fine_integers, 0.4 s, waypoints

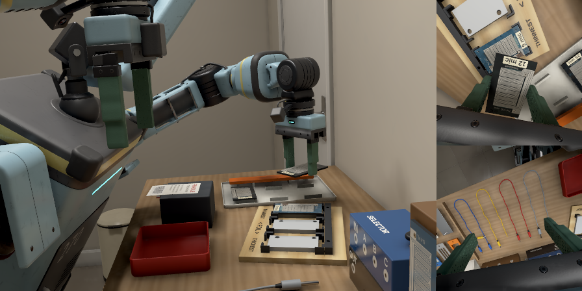R 319 -291 302, 0 0 -100, 0 100 0, 110. L 546 225 107, 0 0 -100, -66 76 0, 58. Base. Camera 470 -818 385, -10 97 -20, 99 9 -7
31871,-29133,30178,-9,31412,-2,11000,54614,22482,10697,-10989,29428,39,5828,0,0,0

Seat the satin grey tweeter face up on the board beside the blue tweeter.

31868,-29143,30178,-9,31409,5,11000,53212,15895,10295,-4122,31173,-108,5441,2,-2,0
